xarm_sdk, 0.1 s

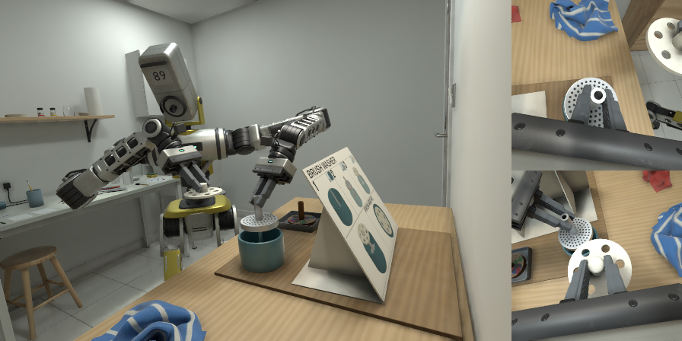R 446 59 228, 45 53 -72, 77 -64 0, 23. L 489 197 179, 35 -59 -73, -86 -51 0, 18. Base. Camera 1194 105 375, -98 13 -16, 15 99 -9
right.set_servo_cartesian([445.9, 59.5, 228.3, -179.9, -44.0, 49.9])
right.set_gripper_position(176)
left.set_servo_cartesian([488.6, 197.3, 178.5, -180.0, -43.2, -59.4])
left.set_gripper_position(139)
base.move(0.0, 0.0, 0.0)

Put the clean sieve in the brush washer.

right.set_servo_cartesian([445.9, 59.4, 228.5, -179.8, -44.0, 49.8])
right.set_gripper_position(0)
left.set_servo_cartesian([488.3, 197.3, 168.3, -180.0, -43.2, -59.4])
left.set_gripper_position(2)
